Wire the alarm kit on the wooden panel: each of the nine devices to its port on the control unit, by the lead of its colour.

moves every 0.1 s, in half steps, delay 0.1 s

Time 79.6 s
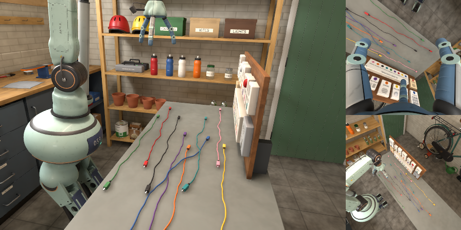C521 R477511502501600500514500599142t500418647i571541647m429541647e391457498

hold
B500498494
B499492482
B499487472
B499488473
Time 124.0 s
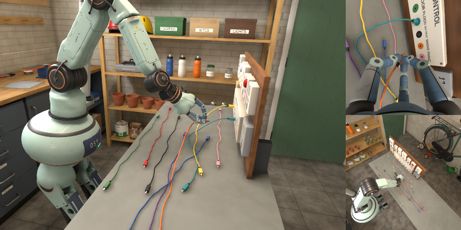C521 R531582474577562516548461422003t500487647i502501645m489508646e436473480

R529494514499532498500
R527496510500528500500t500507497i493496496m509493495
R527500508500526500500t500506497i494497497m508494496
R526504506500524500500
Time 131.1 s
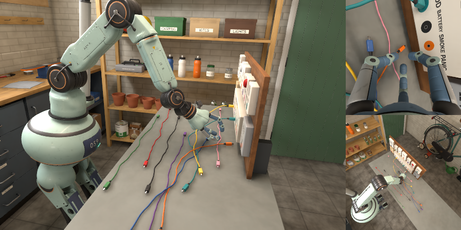C521 R546599471577561516547461421025t500480647i518511647m482510647e452488475

hold
hold
R511498502
R523498505500502500500
R535500507500506500500
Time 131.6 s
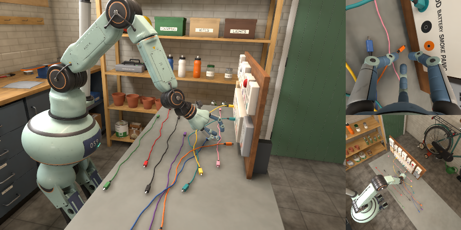C521 R547599471577561516547461421025t500480647i518511647m482510647e453489476

R541504510500506500500
R541518510500506500500
R536530506500508500500
R522536504500506500500
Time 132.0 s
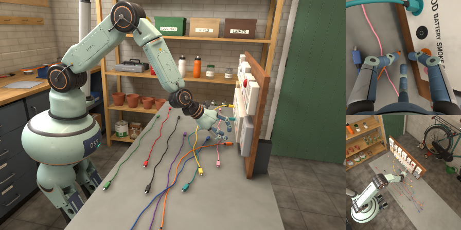C521 R556601473578562512543461419025t500480647i518511647m482510647e458494478

R511536502500504500500
R503530500
R500520500
R500508500
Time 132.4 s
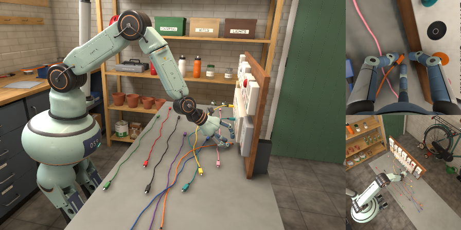C521 R558609474578562510541461418025t500480647i518511647m482510647e461499478

R500504500
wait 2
Rt500499501
hold
Rt500498501
hold
Rt500504501i495497500m504497500
R500504497t500504500
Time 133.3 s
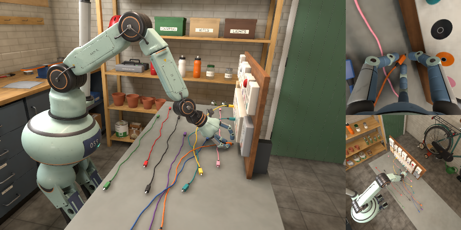C521 R558609474578562510541461418024t500480646i518511647m482510647e461499478

Rt500505500i495497500m504497500
R500504497t500506500i495497500m505497500
R499506498i495497500m505497500
Rt500499500i495497500m500499500
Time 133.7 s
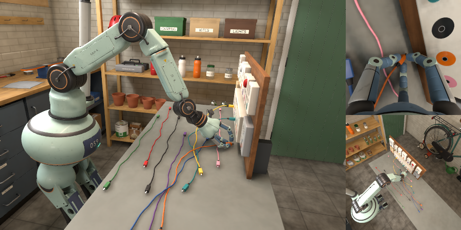C521 R558609473578562510541461418012t500487647i512507647m487508647e462499478

R500506500i494497499m499499499
Ri494497500
Rt500501500i498499499m502497499
Rt500504499i496497497m506495498
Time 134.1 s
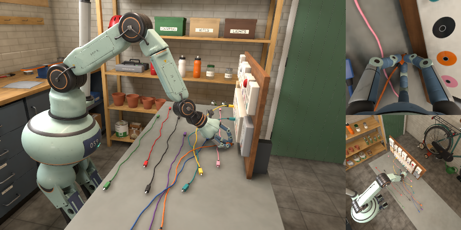C521 R558610473578561510541461418008t500487646i506504647m487509647e462500478

Rt500507497i493496494m510493495
Rt500508496i491494493m512491493
Ri492495495
Ri492496495
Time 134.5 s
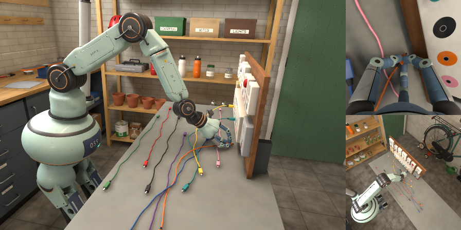C521 R558610473578561510541461418005t500488646i505503645m489508647e462500478

hold
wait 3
R494492502
R490476503
R483458504t500507497i497498499m509491495
